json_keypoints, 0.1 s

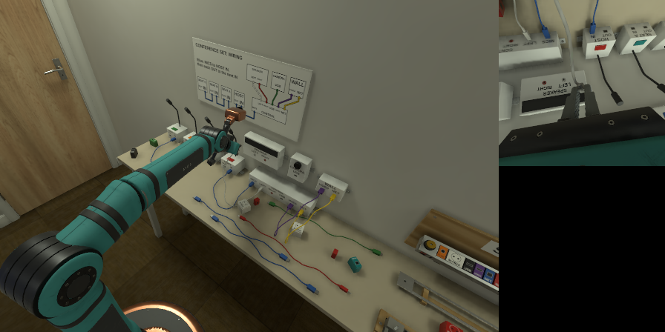R 724 288 241, 68 28 -68, -37 93 1, 11. Base. Camera 180 -367 880, 53 54 -65, 74 -67 5
{"arm": {"points": [642.4, 254.7, 322.2, 729.8, 273.4, 240.8, 718.5, 302.2, 241.1]}, "base": [0.0, 0.0, 0.000]}

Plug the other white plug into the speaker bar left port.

{"arm": {"points": [669.3, 243.0, 272.3, 757.1, 251.4, 190.3, 753.0, 271.0, 190.3]}, "base": [0.2, 0.0, 0.000]}
